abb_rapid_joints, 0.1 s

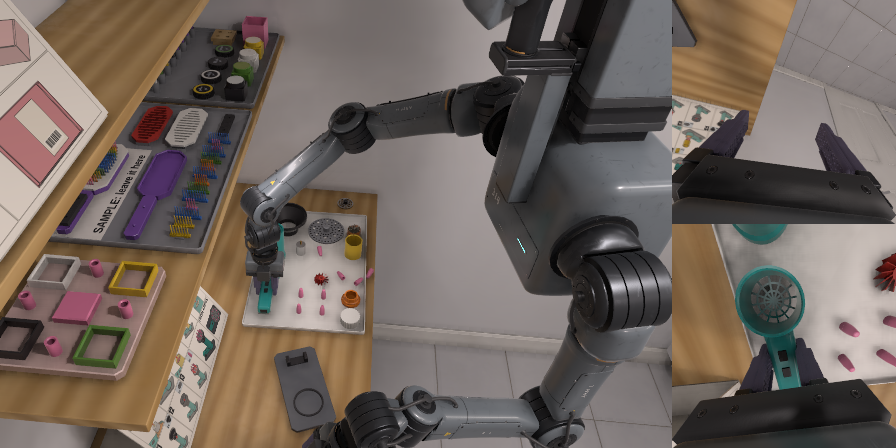R joints 66 31 -101 57 -59 -5 34, 540 -293 41, 0 0 -100, -99 13 0, 33. L joints -5 0 4 120 9 -86 -13, 478 301 204, 47 6 -88, -2 100 6, 94. Torso joints 724. Base. Camera 515 698 1175, -11 -73 -67, -99 12 4
T_ROB_R: MoveAbsJ [65.6,30.6,-100.7,56.6,-59.0,-5.1,34.2], vmax, fine, tool0;
T_ROB_R: g_MoveTo 33.2;
T_ROB_L: MoveAbsJ [-5.2,0.4,4.5,119.5,9.1,-85.8,-13.4], vmax, fine, tool0;
T_ROB_L: g_MoveTo 94.0;
Set_torso [723.8];
Set_base [0.0,0.0,0.0];

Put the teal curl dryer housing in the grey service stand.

T_ROB_R: MoveAbsJ [69.7,31.8,-104.1,63.7,-60.1,-4.8,27.9], vmax, fine, tool0;
T_ROB_R: g_MoveTo 0.0;
T_ROB_L: MoveAbsJ [-5.2,0.4,4.6,119.5,9.1,-85.7,-13.4], vmax, fine, tool0;
Set_base [0.0,0.2,0.0];
